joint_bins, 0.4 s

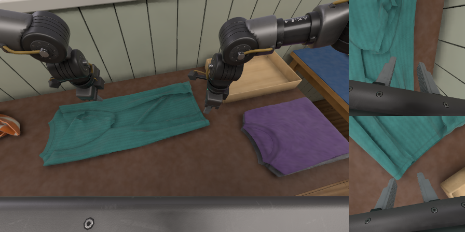R joints 99 21 -109 111 -68 -5 -81, 495 -129 106, 11 6 -99, 98 -18 10, 42. L joints 108 39 -119 120 -67 -18 78, 532 286 139, 36 6 -93, 93 -2 36, 43. Torso joints 732. Base. Head 0 57. Camera 120 0 614, 54 0 -84, 0 -100 0

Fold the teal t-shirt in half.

123 132 130 146 125 103 193 107 124 89 132 105 132 132 92 106 128 128 128 128 128 128
